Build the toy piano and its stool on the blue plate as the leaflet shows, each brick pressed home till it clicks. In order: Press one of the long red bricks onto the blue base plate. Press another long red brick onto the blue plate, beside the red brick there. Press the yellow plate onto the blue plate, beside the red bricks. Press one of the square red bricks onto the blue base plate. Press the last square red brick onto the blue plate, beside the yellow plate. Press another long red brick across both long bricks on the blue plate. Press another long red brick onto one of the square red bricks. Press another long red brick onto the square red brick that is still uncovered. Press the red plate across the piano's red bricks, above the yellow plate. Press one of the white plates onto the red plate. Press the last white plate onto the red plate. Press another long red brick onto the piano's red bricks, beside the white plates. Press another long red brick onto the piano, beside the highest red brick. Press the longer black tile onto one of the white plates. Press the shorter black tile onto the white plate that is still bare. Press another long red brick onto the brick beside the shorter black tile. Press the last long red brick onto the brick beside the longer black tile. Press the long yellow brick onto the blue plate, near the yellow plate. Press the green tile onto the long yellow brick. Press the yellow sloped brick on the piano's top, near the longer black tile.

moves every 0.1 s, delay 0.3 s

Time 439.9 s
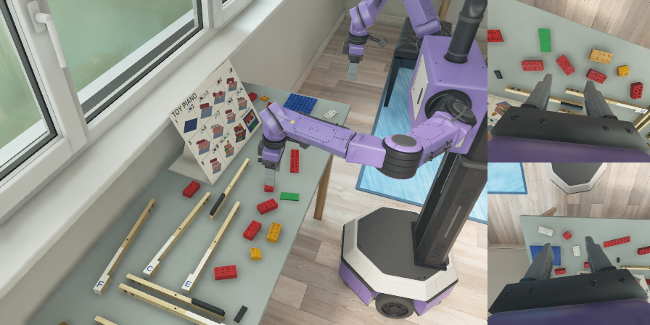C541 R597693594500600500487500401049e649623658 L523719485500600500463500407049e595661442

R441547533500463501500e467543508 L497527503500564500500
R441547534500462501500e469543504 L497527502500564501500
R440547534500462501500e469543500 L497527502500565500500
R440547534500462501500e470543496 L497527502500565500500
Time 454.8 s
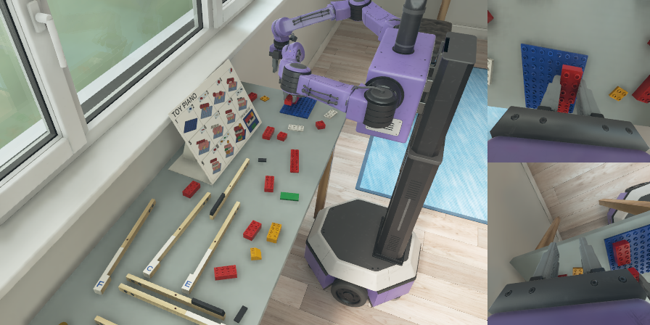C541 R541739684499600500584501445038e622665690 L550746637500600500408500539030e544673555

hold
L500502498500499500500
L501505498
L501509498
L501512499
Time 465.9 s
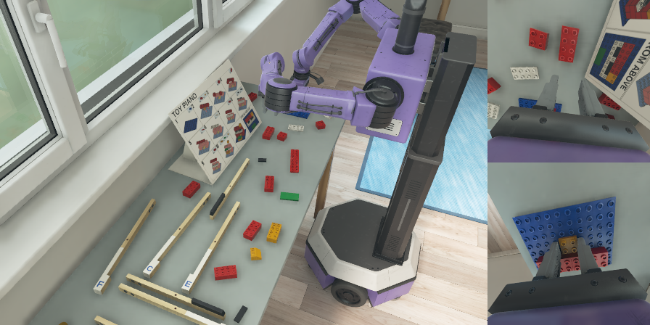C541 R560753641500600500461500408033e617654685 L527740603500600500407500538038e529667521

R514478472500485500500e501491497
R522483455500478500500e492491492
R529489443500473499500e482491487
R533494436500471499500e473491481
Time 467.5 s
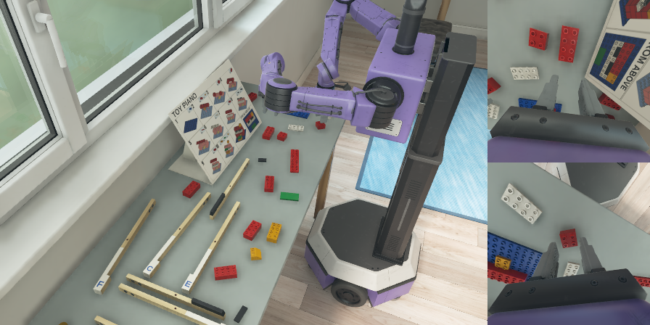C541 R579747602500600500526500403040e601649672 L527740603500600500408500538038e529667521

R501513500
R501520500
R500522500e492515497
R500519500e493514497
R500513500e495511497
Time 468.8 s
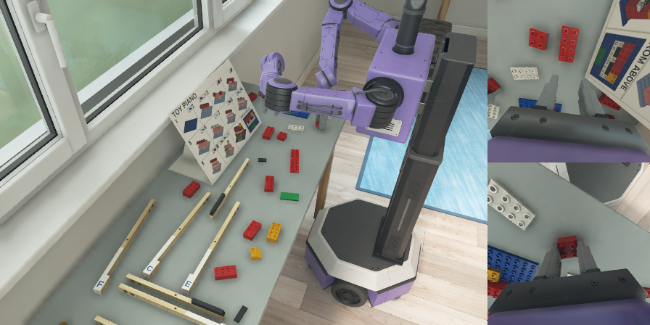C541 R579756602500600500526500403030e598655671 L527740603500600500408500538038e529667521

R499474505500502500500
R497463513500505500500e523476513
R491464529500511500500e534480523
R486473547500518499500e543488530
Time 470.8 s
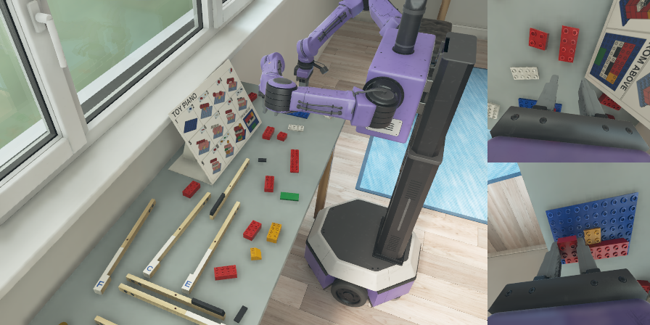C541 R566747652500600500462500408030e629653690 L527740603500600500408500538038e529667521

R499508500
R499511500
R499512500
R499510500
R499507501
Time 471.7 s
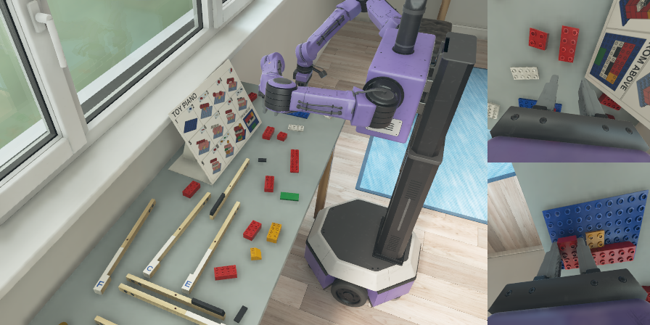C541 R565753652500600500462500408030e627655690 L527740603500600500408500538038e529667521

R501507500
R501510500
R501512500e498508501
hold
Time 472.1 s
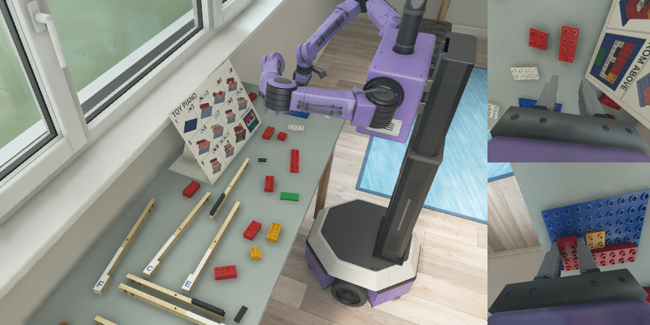C541 R565753652500600500462500408030e626655690 L527740603500600500408500538038e529667521

hold
hold
hold
R501505500
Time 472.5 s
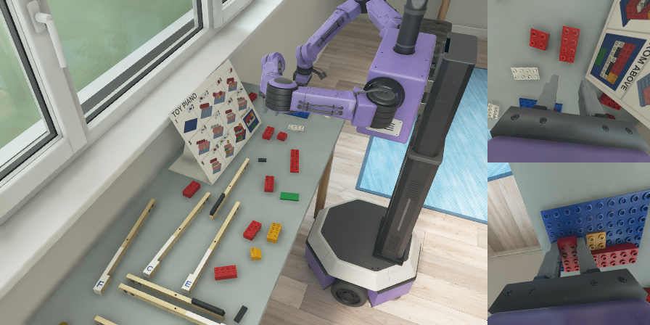C541 R565754652500600500462500408030e626657690 L528740603500600500408500538038e529667521

R501500500
hold
R501499500500500500510
R501499500500500500508
hold
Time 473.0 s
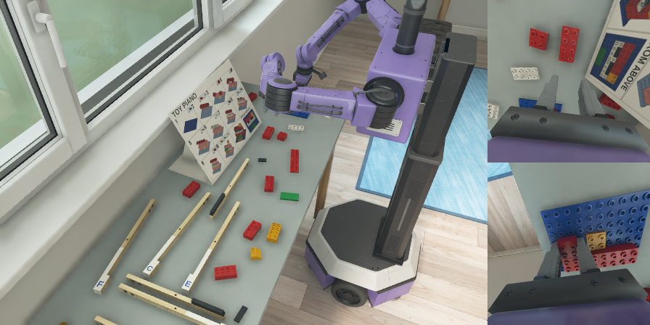C541 R565754652500600500462500408030e627657690 L527740603500600500408500538038e529667521

hold
R500499500 L500500499500499500500
R500494500 L502501497500494500500
R499488500 L504501493500487500500
R498482500 L508502487500473500500e499495488
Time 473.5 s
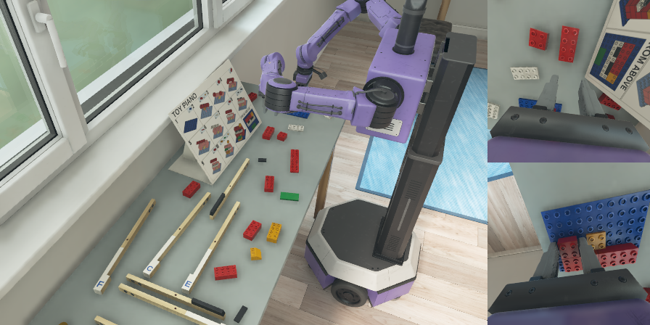C541 R565754652500600500462500408038e627656690 L527740603500600500407500538038e529667521

R493477499 L511503480500461500500
R479474499 L514505475500450500500
R461472498e477490488 L515505472500445500500e501482480
R442475498e461494481 L516506471500442500500e502483480
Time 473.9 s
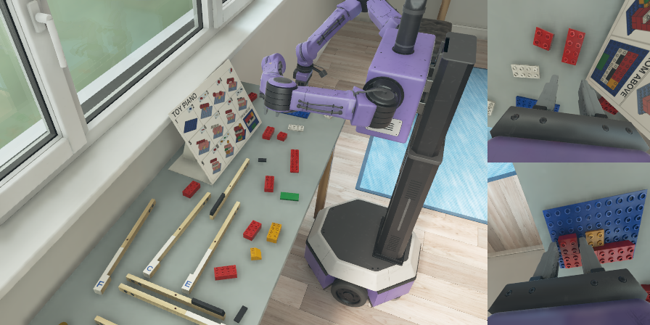C541 R565750653500600500462500408038e628654690 L529740600500600500402500519038e529665517

R428480497e450499474 L515508471500441499500e503484480
R421483497e444504468 L514510473500444499500e503487484
R420486497e444509463 L512511478500451499500e502490488
R426490497e449514462 L509511485499462499500e501494494
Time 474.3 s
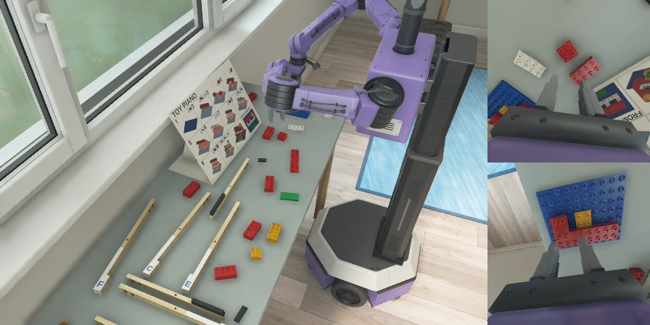C541 R554742652500600500462500408038e622651687 L533742592499600500406500465038e529660512

R436497497e456518464 L505509491499474500500
R455506498 L502506496500486500500
R473512499 L501503499500494500500
R489511500
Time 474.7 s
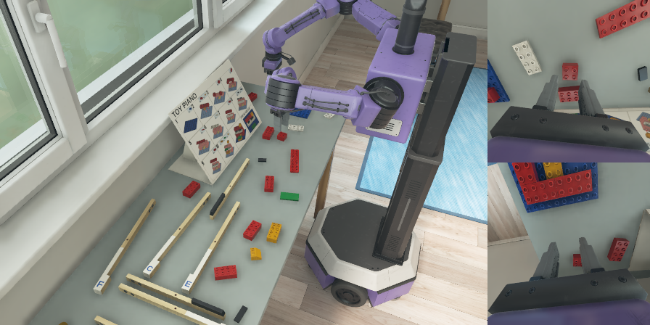C541 R528737652501600500462500408038e603653675 L537745584500600500442500419038e530656508

R496507501
hold
hold
R500500500
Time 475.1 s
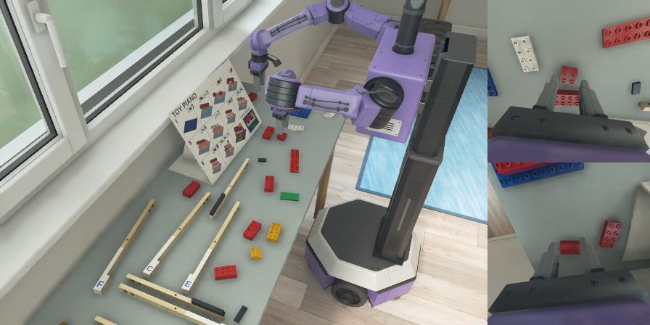C541 R516739651500600500462500408038e594659668 L538747583500600500452500412038e530656508

hold
L500504500
L501513500
L501520500
L501522500
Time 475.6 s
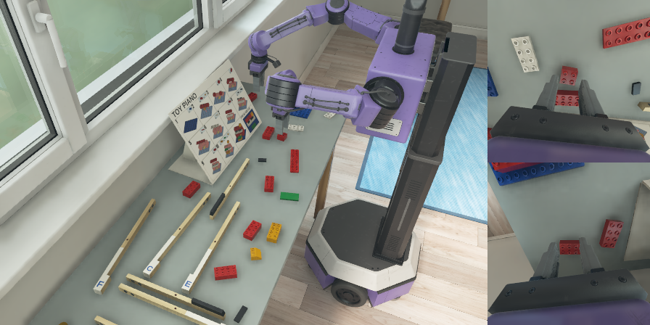C541 R516740652500600500462500408038e594659668 L538747583500600500452500412038e530656508

L501518500e498512503
L501513499
L500507499
L500503500
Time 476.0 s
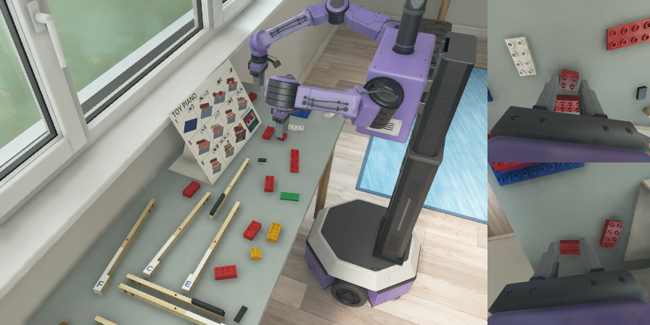C541 R516740652500600500462500408038e594659668 L538753583500600500452500412038e529659510

L500501500500500500462
hold
hold
hold
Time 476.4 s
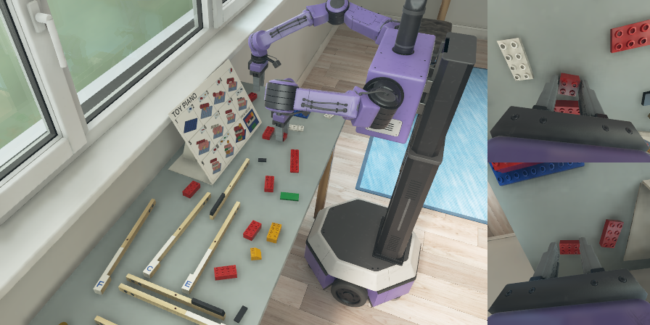C541 R516740652500600500462500408038e594659668 L538756583500600500452500412038e529661510

L500495500
R499500501 L500486500
L502474505
L505464512500499500500e504480505
L510464527500498500500e504482519
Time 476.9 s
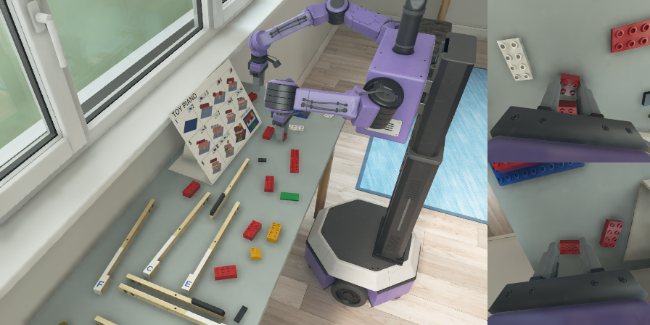C541 R516740652500600500462500408038e594659668 L538755583500600500452500412030e529660509

L517473545500497500500e505488540
L522485562500497500500e507496558
R499500501 L526494573500496500500e513502572
L528498578500495500500e518509573
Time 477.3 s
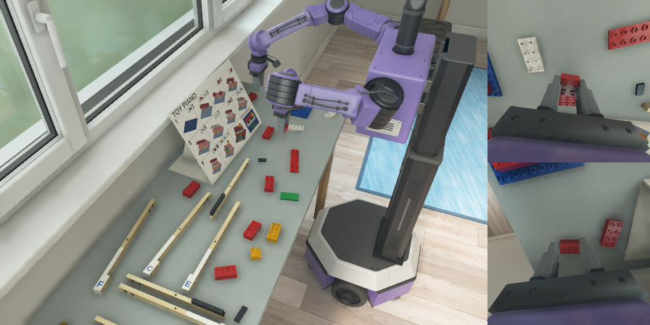C541 R515740652500600500462500408038e594659668 L540744588500600500453500412030e530654515

L529501577501495500500e524512572
L526505567501496500500e525515561
L521510552502497500500e522516547
L513514534e516516532
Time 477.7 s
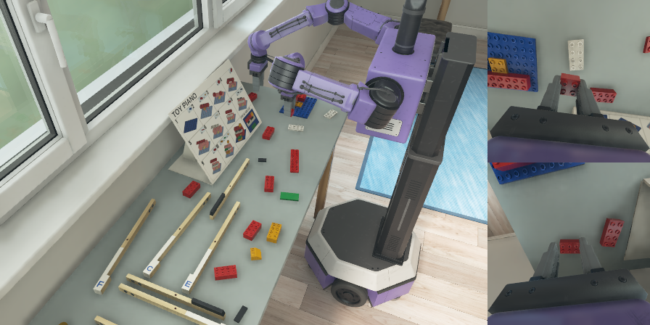C541 R515740652500600500462500408038e594659668 L549742612500600499458499409030e536656539

R500500499 L507514519e509512517
L502511508501499500500e504508508
L500507502e501505503
hold
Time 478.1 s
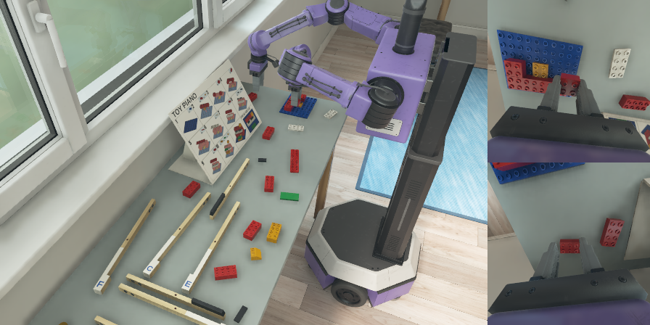C541 R515740652500600500462500408038e594659668 L556744628500600499461500408030e542660551

hold
hold
L500500500
hold
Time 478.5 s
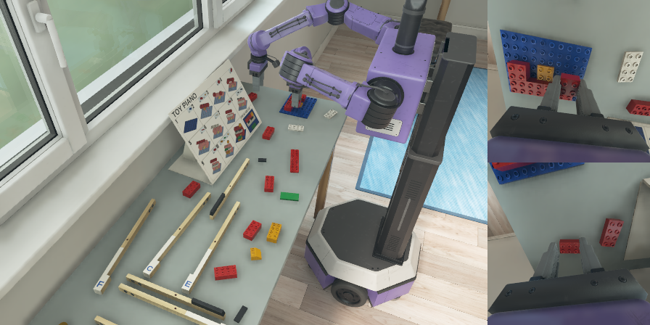C541 R515740652500600500462500408038e594659668 L556747630500600500462500408030e543662553

hold
L500507500
L500513500
L499515500
L499512500
L499508500
L500505500
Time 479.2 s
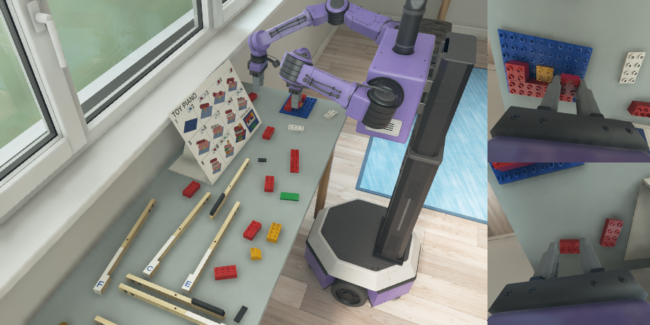C541 R515740652500600500462500408038e594659668 L556749630500600500462500408030e543663553

L500504500
L500504500
L500505500
L500507500
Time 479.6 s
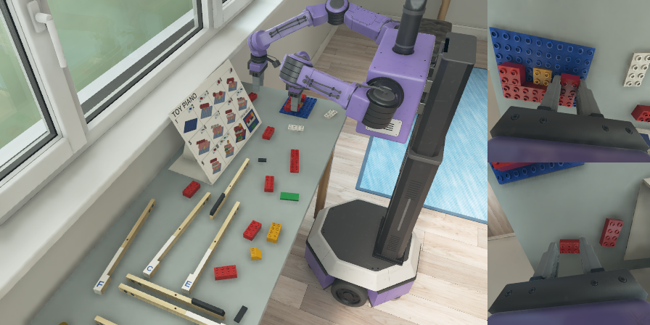C541 R515740652500600500462500408038e594659668 L556753630500600500462500408030e543665554

L500509500
L500511500e500508501
L500510500e500509502
hold
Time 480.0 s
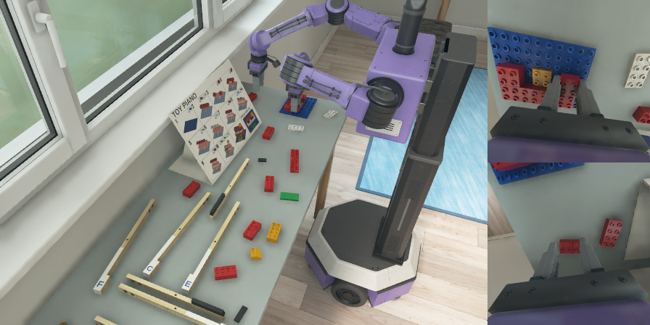C541 R515739652500600500462500408038e594659668 L556753630500600500462500408030e543665554

hold
L500509500500500500500
hold
hold
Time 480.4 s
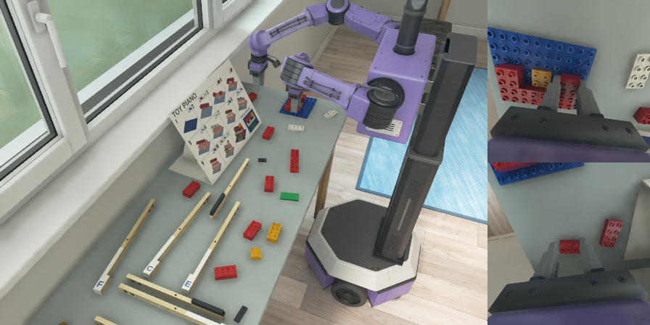C541 R515739652500600500462500408038e594659668 L556754630500600500462500408030e543666554

L500504500
L500500500
hold
L500499500500500500510
L500499500500500500508
hold
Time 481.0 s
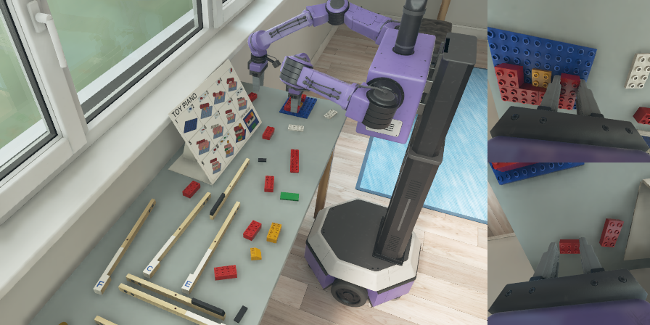C541 R515740652500600500462500408038e594660668 L556754630500600500462500408030e543666554

hold
L500499500
L500494500
L500488499
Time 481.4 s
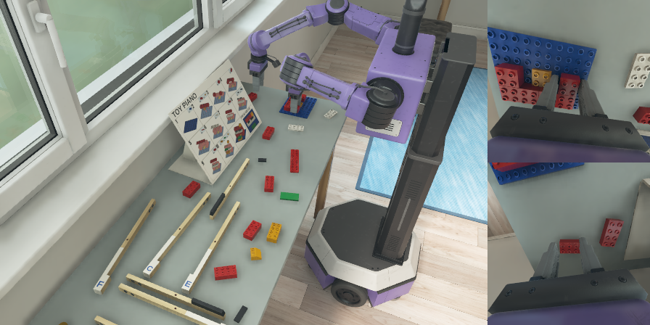C541 R515740652500600500462500408038e594659668 L556754630500600500462500408038e543665554

L500482498
R500500498500501500535 L498478493500501500533e495487491
R495502491500504500500 L494478480500503500500e488485479
R489504481500508500500 L488479464500505500500e481482464
R479509465500515500500 L483485445500508500500e476482449
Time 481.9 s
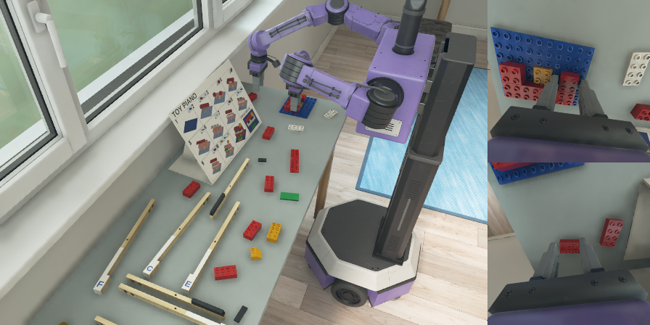C541 R515740652500600500462500408038e594659668 L556750630500600500461500408041e543662553

R473513455500519500500 L478492431500510500500e475484437
R476516458500519500500 L476497422499511500500e477489428
R484517470500514500500 L476499420499511499500e482494423
R492512485500508500500 L477500420499511499500e488498420
